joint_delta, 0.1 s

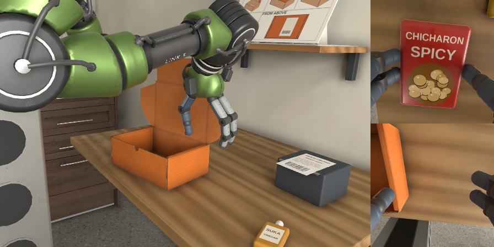R joints 10 -37 143 42 -101 86, 260 -175 941, 17 0 -99, 0 -100 0, 86, tips 0 -52 146, 12 51 147, -12 51 147. L joints 11 23 68 40 -100 67, 612 246 844, 14 -3 -99, -22 -97 0, 65, tips 0 41 145, 12 -42 147, -12 -42 147. Torso joints 684. Base. Camera -241 -573 1135, 71 65 -26, 68 -73 3

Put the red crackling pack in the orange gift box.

R500500500500500500501t500500500i500500500m500500500 L500500507501494505485t500492499i500507499m500509500 B500500500
